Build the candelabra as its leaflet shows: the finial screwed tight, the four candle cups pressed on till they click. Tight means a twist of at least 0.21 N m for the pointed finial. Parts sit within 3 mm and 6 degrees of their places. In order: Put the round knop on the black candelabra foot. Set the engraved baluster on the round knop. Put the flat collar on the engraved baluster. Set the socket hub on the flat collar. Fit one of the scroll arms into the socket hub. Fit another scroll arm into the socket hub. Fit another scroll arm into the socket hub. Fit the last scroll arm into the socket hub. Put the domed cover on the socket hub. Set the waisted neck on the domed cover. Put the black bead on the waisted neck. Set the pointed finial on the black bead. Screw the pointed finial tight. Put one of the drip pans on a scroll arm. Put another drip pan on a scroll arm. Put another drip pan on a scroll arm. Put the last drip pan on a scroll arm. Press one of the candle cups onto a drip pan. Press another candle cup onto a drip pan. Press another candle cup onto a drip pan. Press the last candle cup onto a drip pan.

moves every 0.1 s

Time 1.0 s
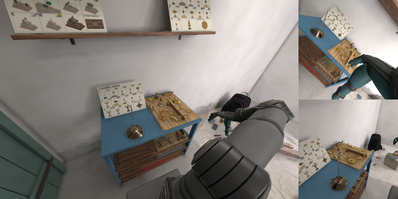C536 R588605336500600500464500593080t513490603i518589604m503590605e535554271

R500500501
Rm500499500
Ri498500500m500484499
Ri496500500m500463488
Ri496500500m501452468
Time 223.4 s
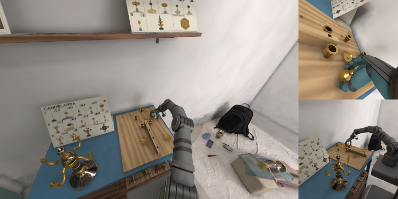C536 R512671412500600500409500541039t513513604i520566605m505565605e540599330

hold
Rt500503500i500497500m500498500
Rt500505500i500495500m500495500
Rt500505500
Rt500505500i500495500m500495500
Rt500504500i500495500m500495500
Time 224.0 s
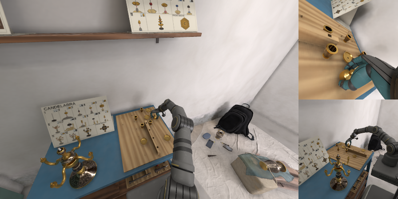C536 R512671412500600500409500541030t513518605i520561605m505560605e540599330

Rt500504500i500495500m500495500
Rt500499500i500495500m500495500
Rt500499500i500495500m500495500
Ri500497500m500501500
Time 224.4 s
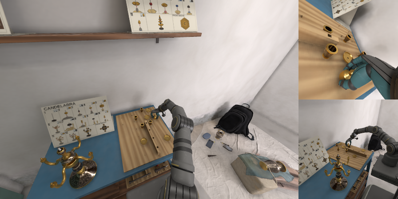C536 R512671412500600500409500541024t513518605i520555606m505555605e540599330

Rt500509498i500498499m500498499
Rt501517496i499496498m500496498
Rt502519495i499494498m500493497
R499496499
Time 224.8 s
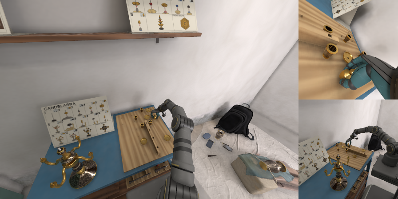C536 R512671412500600500409500541021t513522604i520555605m505556605e540599330

R494481494500498500500i499492498m500492497
R488463486500496500500
R478454474500492500500
R469454463500489500500t501518495i499491497m499491497
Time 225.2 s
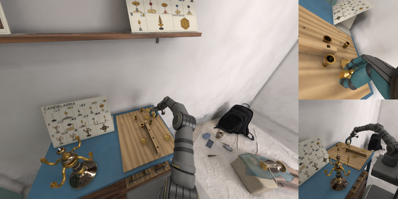C536 R509661407500600500407500537021t513522604i520555605m506555605e540592327

R462460455500486500500
R459463451500485500500
R458464450499485500500
R458465450499484500500
